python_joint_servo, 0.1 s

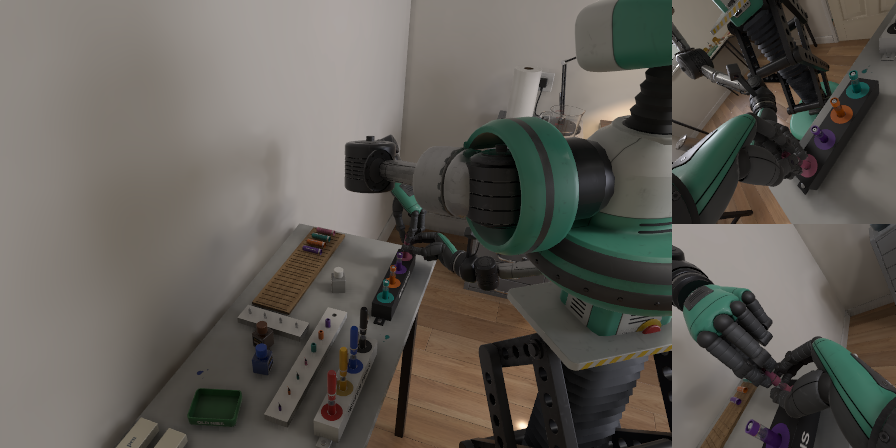R joints 26 8 -75 73 111 40 7, 469 164 74, 45 87 -21, 89 -46 1, 8, tips 18 33 124, 26 55 125, 8 58 125, -11 43 56, -22 41 51. L joints 77 28 -95 56 117 -93 -125, 473 167 110, -1 0 -100, 87 50 -1, 0, tips 24 -43 122, 25 -61 127, 5 -49 121, -10 -43 56, -22 -41 51. Torso joints 322. Base. Camera -552 607 840, 82 -20 -54, -24 -97 0
right.servo_j([0.460, 0.145, -1.305, 1.281, 1.933, 0.698, 0.117])
right.gripper.move(0.008)
right.move_thumb(0.018, 0.033, 0.124)
right.move_index(0.026, 0.055, 0.125)
right.move_middle(0.008, 0.058, 0.125)
right.move_ring(-0.011, 0.043, 0.056)
right.move_little(-0.022, 0.041, 0.051)
left.servo_j([1.348, 0.489, -1.659, 0.973, 2.037, -1.623, -2.185])
left.gripper.move(0.000)
left.move_thumb(0.024, -0.043, 0.122)
left.move_index(0.025, -0.061, 0.127)
left.move_middle(0.005, -0.049, 0.121)
left.move_ring(-0.010, -0.043, 0.056)
left.move_little(-0.022, -0.041, 0.051)
torso.move(0.322)
base.move(0.000, 0.000, 0.000)

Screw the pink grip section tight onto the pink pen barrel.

right.servo_j([0.457, 0.151, -1.307, 1.286, 1.931, 0.698, 0.120])
right.gripper.move(0.009)
right.move_thumb(0.018, 0.032, 0.124)
right.move_index(0.026, 0.056, 0.125)
right.move_middle(0.008, 0.060, 0.125)
right.move_little(-0.021, 0.041, 0.052)
left.servo_j([1.349, 0.490, -1.659, 0.979, 2.036, -1.622, -2.183])
left.move_thumb(0.023, -0.041, 0.122)
left.move_index(0.024, -0.063, 0.127)
left.move_middle(0.005, -0.052, 0.122)
left.move_ring(-0.010, -0.043, 0.055)
left.move_little(-0.021, -0.041, 0.051)
